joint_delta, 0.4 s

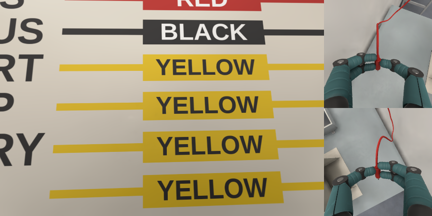R joints 140 53 -103 71 131 -69 65, 616 -61 1101, 18 37 -91, 91 -41 2, 5, tips 0 -13 130, 12 7 130, -12 11 131. L joints 108 58 -66 54 118 -74 42, 698 187 1031, 24 -56 -79, -92 -39 0, 6, tips 0 12 129, 12 -10 131, -12 -12 131. Torso joints 416. Base. Head 0 23. Camera 193 0 982, 92 0 -39, 0 -100 0

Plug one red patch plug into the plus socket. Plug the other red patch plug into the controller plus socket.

R500591571613541659528495t500519485i500485490m500482490 L549542492586443584737494t500482487i500515490m500518489 B500500500
